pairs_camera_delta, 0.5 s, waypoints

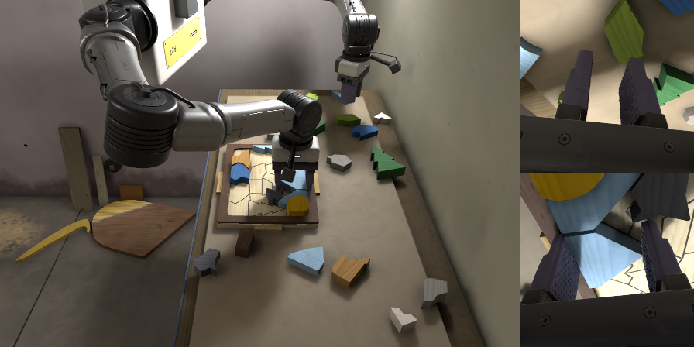R 72 18 976, 0 79 61, -100 -1 1, 55. L 242 -213 1193, 0 79 61, -51 52 -68, 27. Base. Camera 653, 0 -79 -61

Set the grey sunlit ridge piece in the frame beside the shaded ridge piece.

R: position x=+1 y=-1 z=-2 rotation rx=+0.0 ry=+0.0 rz=-0.1 grip=+15 | L: position x=+0 y=+0 z=+0
